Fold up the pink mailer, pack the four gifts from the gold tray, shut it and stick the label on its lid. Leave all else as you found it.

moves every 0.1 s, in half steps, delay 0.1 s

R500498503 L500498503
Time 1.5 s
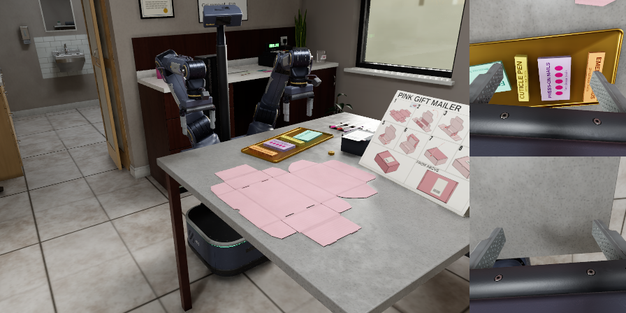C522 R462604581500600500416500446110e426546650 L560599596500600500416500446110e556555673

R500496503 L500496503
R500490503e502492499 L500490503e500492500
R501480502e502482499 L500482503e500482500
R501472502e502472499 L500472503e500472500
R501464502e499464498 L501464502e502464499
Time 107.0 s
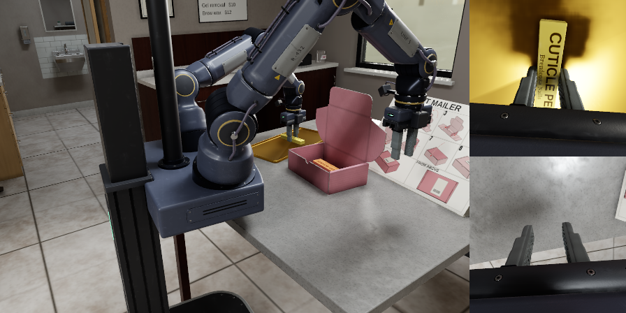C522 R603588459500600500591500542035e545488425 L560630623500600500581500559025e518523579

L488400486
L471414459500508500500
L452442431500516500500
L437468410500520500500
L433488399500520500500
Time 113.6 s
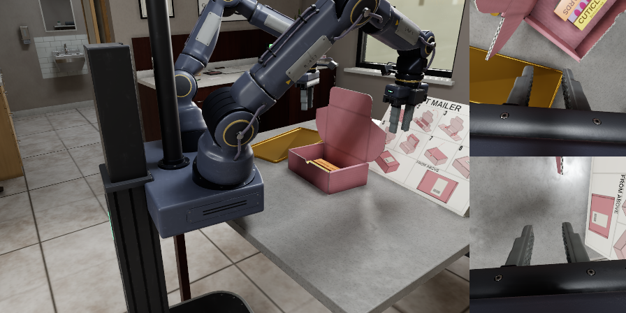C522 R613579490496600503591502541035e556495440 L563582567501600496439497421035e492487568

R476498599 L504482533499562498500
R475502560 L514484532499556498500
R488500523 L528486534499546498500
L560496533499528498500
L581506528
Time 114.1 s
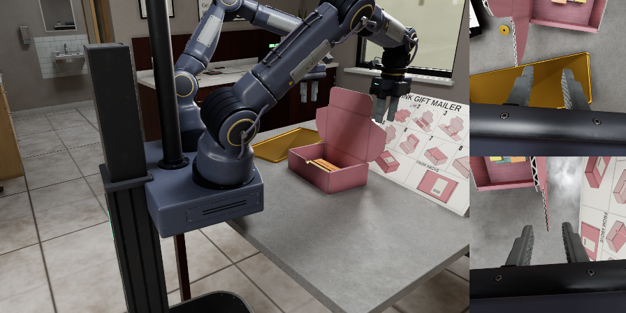C522 R610579507496600503591503541035e559499452 L568577576500600494410497457035e493491574

L561510516
L522504505
L499496498502500499500
L496496498
hold
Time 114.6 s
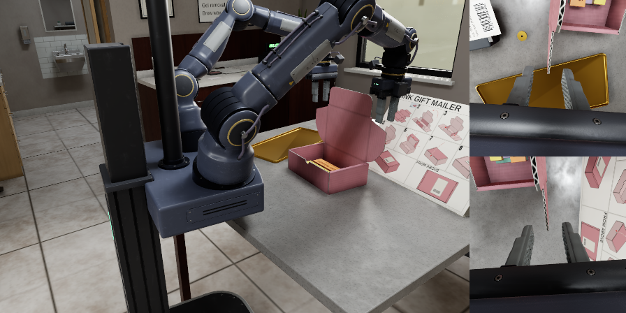C522 R610579507496600503591503541035e559498452 L578579579500600494409497460035e503499575

hold
R499500498 L499500498
R499500496 L500500497
hold
hold
hold
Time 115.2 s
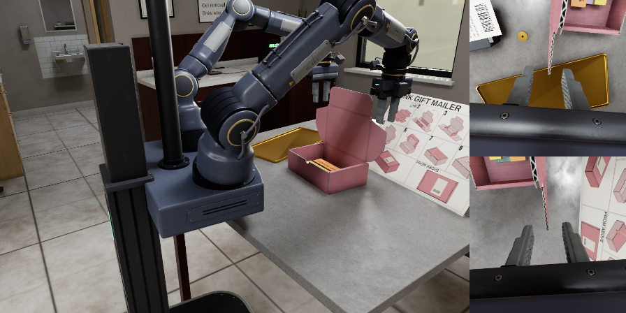C522 R610579506496600503591503541035e559499452 L578579579500600494409497459035e503499575

hold
Le499512517
Le496522532
Le495528538
Le495530538
Le497532537
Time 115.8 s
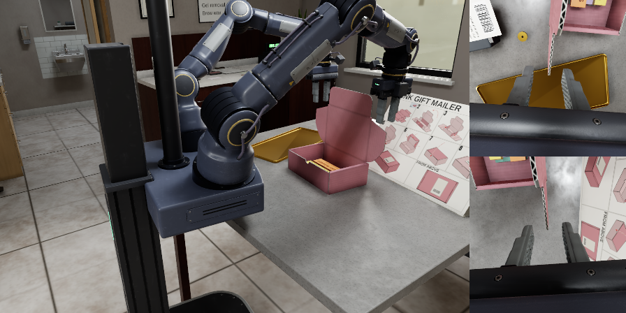C522 R610579507496600503591503541035e559498452 L578579579500600494409497460035e502502580

Le499536535
Le499538533
Le500540531
Le502542530
Le503542529
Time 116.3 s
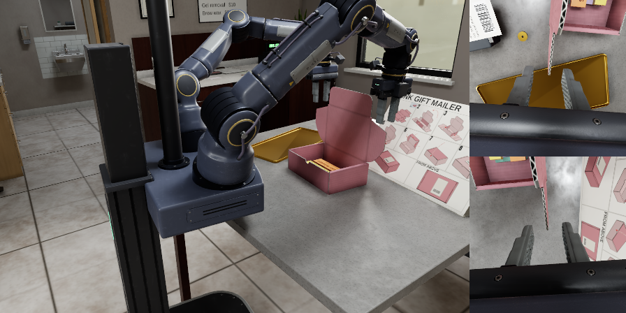C522 R610579507496600503591503541035e559499452 L578579579500600494409498459035e500510588

hold
hold
hold
hold
Re509510492
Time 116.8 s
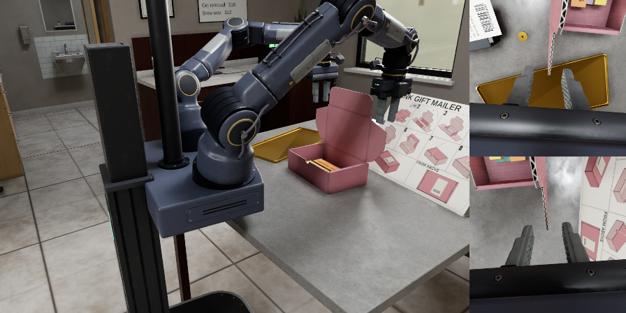C522 R610579507496600503591503541035e559498452 L578579579500600494409497459035e500515592

Re517520480
Re525528474
Re526530472
Re526532472
Re526536475
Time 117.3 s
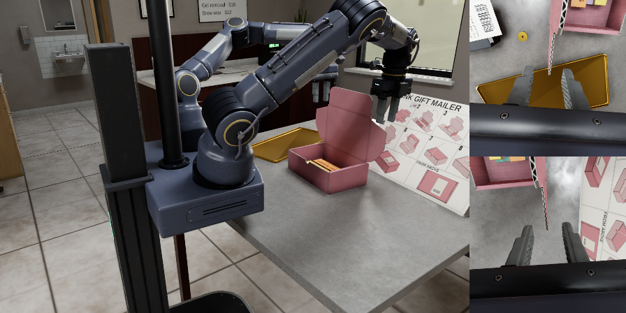C522 R610579507496600503591503541035e563503447 L578579579500600494409497459035e500515592

R497500500e525540476
Re524540479
Re524542479
Re524544482
hold
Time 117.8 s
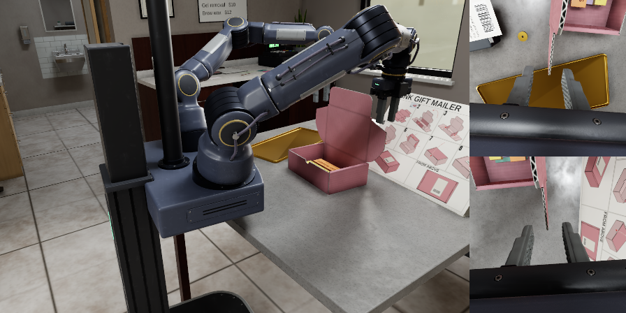C522 R610579507496600503591503541035e569512440 L578579579500600494409497459035e500515592

Re509518498
hold
hold
R497522500502500499483 L495522497500500500483
R494546500 L492546496
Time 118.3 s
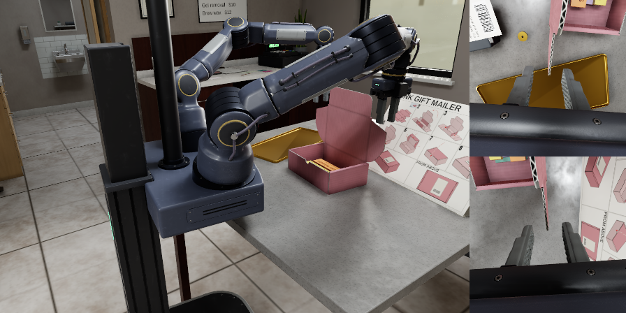C522 R610579507496600503591503541035e571516438 L578579579500600494409498459035e500515592

R494558500 L493560498
R497550500 L496552498e503528513
R497532497500500500468 L496532498502500499474
R496512498
L497498500
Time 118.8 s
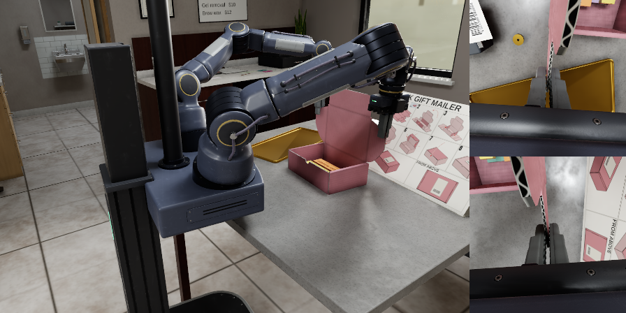C522 R610591507496600504591502541003e573520437 L577591579500600495409498460003e501520595

L497498500500498500500
R494498500500510500500 L495498497500488500500
R489498496500522500500 L490498495500476500500
R482498494500538500500 L485498489500464500500
R478498495500548500500e492486491 L483498486500454500500
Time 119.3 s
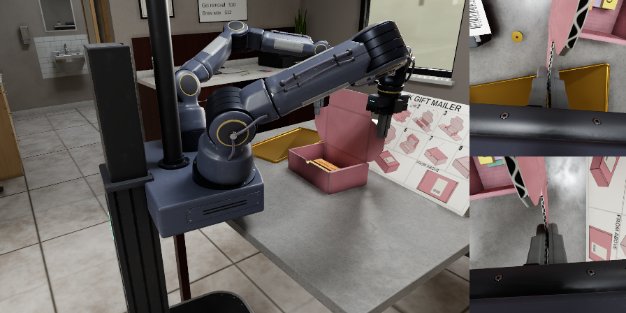C522 R608591506496600504595502531002e572519437 L576591578501600495414498450002e500519595

R475498498500554500500e494486492 L480498483500446500500
R475498498500554500500e492484496 L482498481500446500500
R474498501500554500500e489480499 L482498479500446500500
R474498504499554498500e488480502 L485498476500446500500
R473500505500554497500 L485498476502446499500
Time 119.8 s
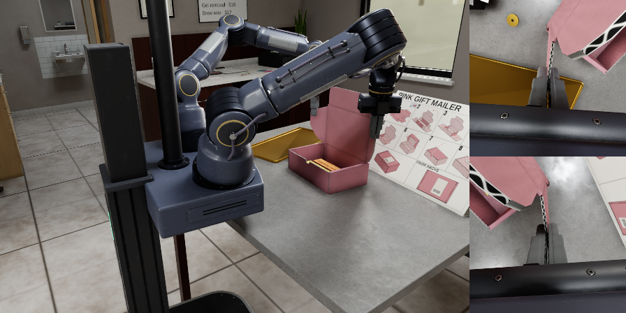C522 R603591506499600505599501485002e569513435 L572591574503600497445499416002e496513594

R471500506500554497500 L486500475500446497500
R474500509500552497500 L488500473500448497500
R475500511503552497500 L491500474500448497500
R475500511503552497500 L492500472500448494500e501484486
R473502512503554495500 L492502472500446494500
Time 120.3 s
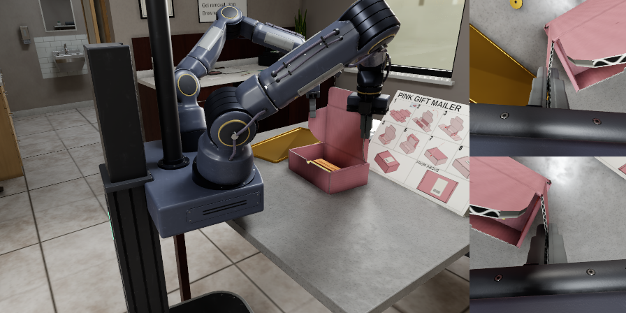C522 R596591508504600505581499441002e566507436 L569591568507600500490501401002e495506590

R475502514505554493500 L494502471501448492500
R475504514506552492500e489482515 L494504471501448489500
R475506514509550489500 L491506471501450486500
R472510510513546484500 L490510472503454479500
R474514504513532478500 L485514479505468475500
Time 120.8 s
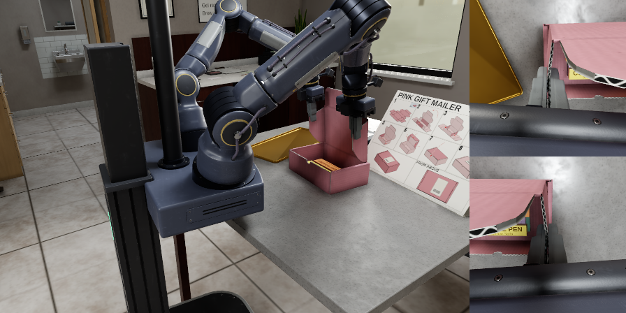C522 R590593511515599508546500411002e561501439 L568592561515599507535501406002e494500585

R475518495513516476500 L481518484508484472500
R478520493514506473500 L480520488512494471500e489476478
R478522490512504471500 L478522490512498471500
R478522490512502471500 L477524491512498471500
R480522488511500473500 L478524493512498474500
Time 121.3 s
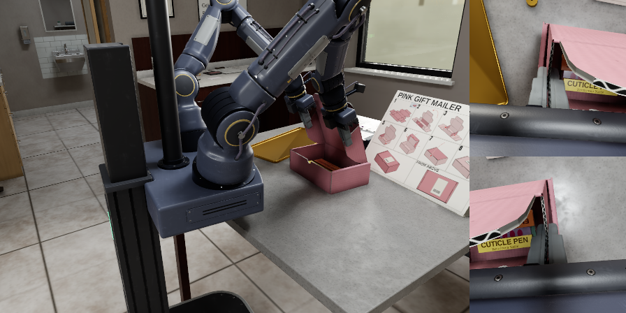C522 R585598510539590517537502407002e554493442 L563597558539590518545499411002e491492578

R482526489511502473500 L479526491511498473500
R484528490514502473500 L481528493512500471500
R486526493512502474500 L484528493511500473500
R488526495512502474500 L485528494511498473500
R489526496512502474500 L489526496509498474500
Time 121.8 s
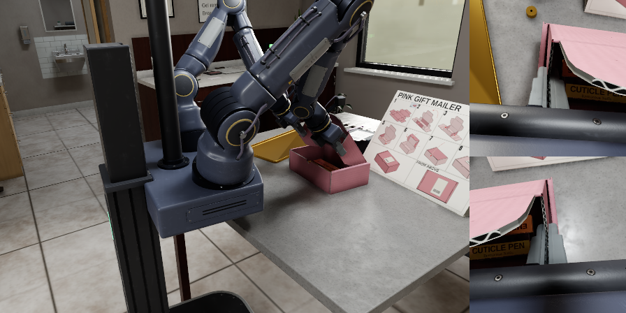C522 R580604508560575527538503407002e557495448 L559604556560575528544498410002e497495576

R490524495511502475500 L492526496509500474500
R492524496511500475500 L492526496508500475500
R492522496510500478500 L492524496509500477500
R494514500507500486500 L495516497506500485500
R497504500
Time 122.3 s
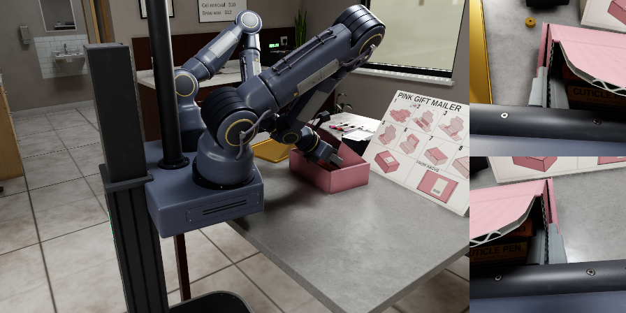C522 R578611507575558533538504408002e567511457 L557610555574558534544496410002e510511579

R497498500500500500500
hold
hold
R500498500500500500520
hold
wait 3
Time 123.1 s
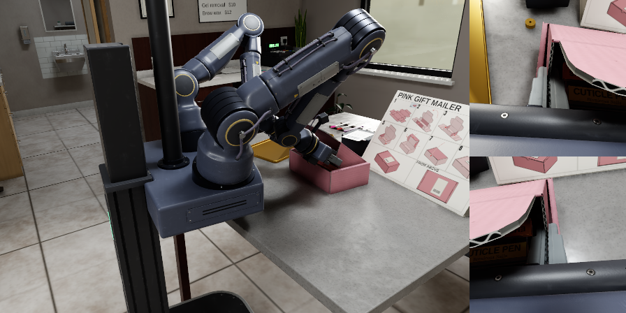C522 R578611507575557533538504408004e568513458 L557611555575557534544496410002e511513580

hold
R492494496
R466470482
R448448460494498500500
R474450423479498500500
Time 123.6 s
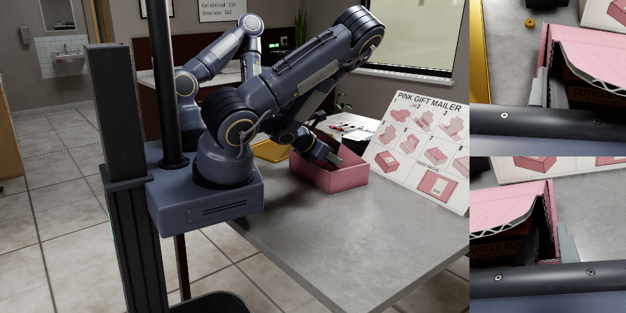C522 R574607505575557533538504408022e567512457 L557611555575557534543496410002e511513580

R516470395460500502478
R537482401448492510500
R530484430445482518500
R521482453444474524500
R516482466445472528500e415434483
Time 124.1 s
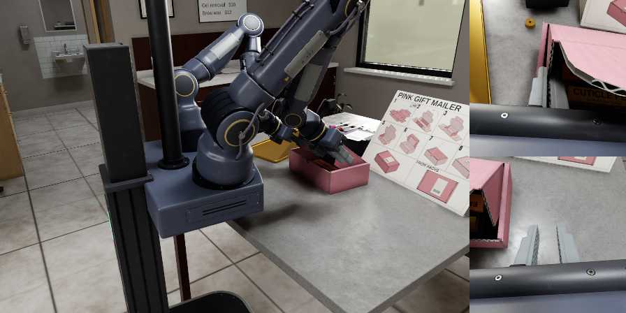C522 R578600484567572515547473416015e552491441 L557611555575557534544496410002e511513580

R513482478448472528500e433454504
R514480486451472526500
R513484494457470526500
R515486503465462530500
R517488523480456535500
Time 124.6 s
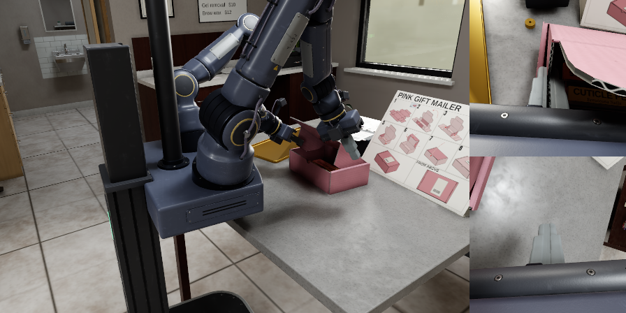C522 R582596480547588495574458447000e538481440 L557611555575557534543496410002e511513580

R520492546498450538500
R523496564511446541500
R522498573516444541500
R521498577519444541500
R518498579519444541500
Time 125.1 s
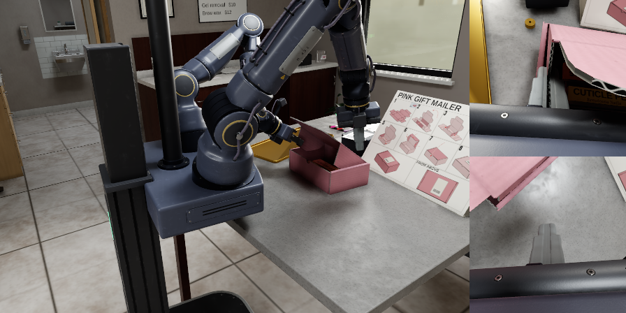C522 R589594494514598512598488487000e547487433 L557611555575557534543496410002e511513580

R513502586522444539500
R503514597532446531500
R492528593536454524500
R481540576533464517500
R478536548522478510500 L497500500500500500520
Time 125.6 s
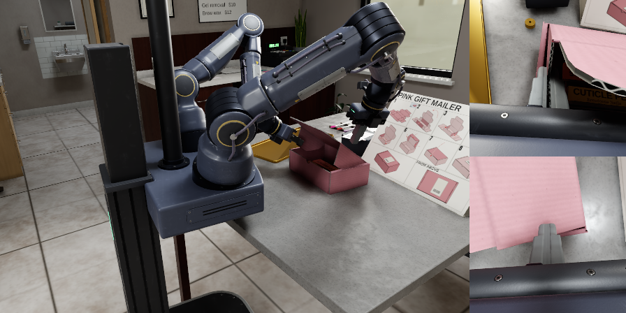C522 R590598517475591533594514533000e568511434 L557611555575557534543496410002e511513580

R484518521512490505500
R494504505
R500498500502500499500
R497500500
L500498500
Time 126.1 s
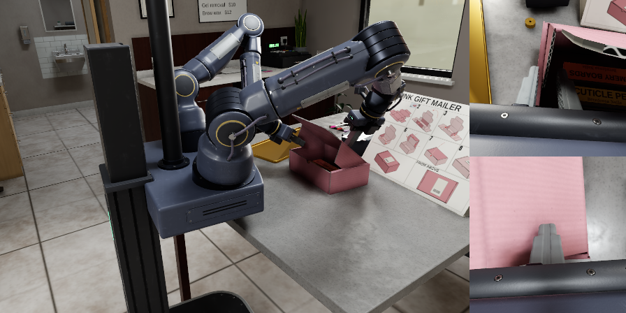C522 R588602521469587538590514540000e572519435 L557611555575557534543496410022e511513580

L485484494
L452458483
L428444501506502508500
L423456555519500523500e424414497
R496502498 L436470588528504539540
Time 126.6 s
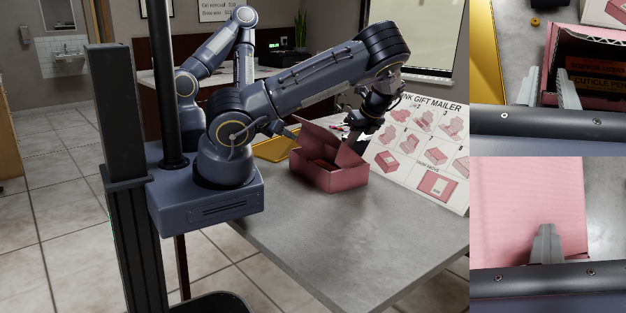C522 R588602521469587538590514540000e572519435 L547603555573559535543501410022e507506579

R492510496 L448472575528514552540
R485520494 L464466541522522557540
R481532493 L476464518515526555540e410420434
R481538493 L482462507513526552540e429434426
R486528493 L486462502512524548540e449454436
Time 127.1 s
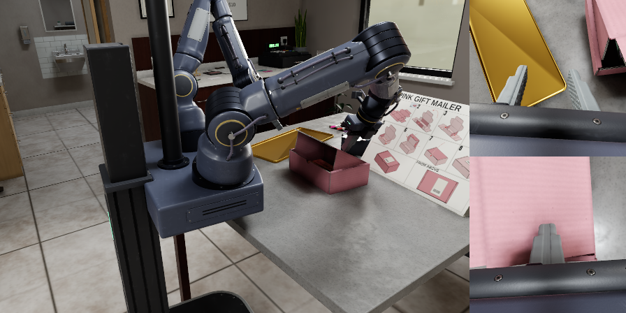C522 R585606520470587538590514540000e572520435 L537595568548578540520534408057e480483571

R493516498 L487462500513524546500
R499502498 L490462501512528545500
R505484503 L498458494509538545500
R514466507 L508452485507548539500
R521458509 L522448476502560530500
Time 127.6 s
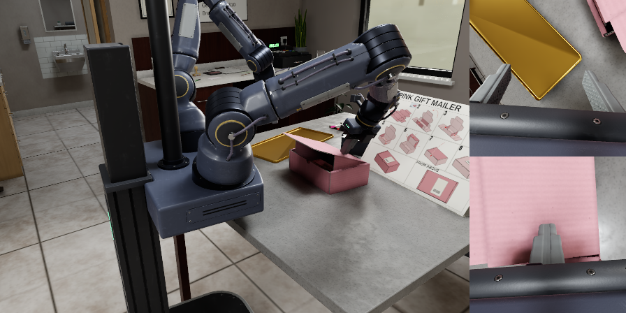C522 R585607520469587538590514540000e573521434 L536585568526589538479544412090e470476562

R531464515504500505500 L534446469495568522500
R556478532514504520500 L542446467494570518500
R572496544525502529500 L544448462493572516500
R566518544533484517500 L544454460493570516500
R546532542540468498500 L544458450494564515500
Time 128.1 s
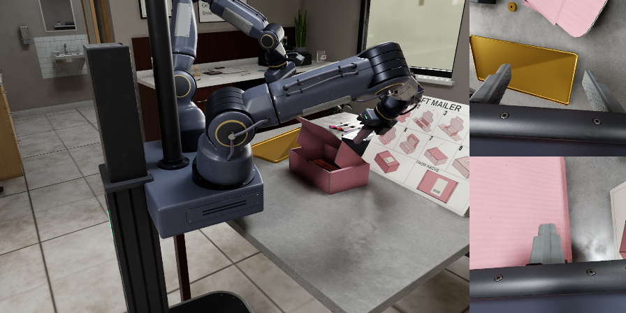C522 R598601527458577548588521542000e576529439 L546571560526595519427532440090e464476564

R529542541541460486500 L546468427498542510500
R515550537535464486500 L549480406498520504500
R497564537522478492500 L550492389
R480570535 L551498386
R469558526 L548500383
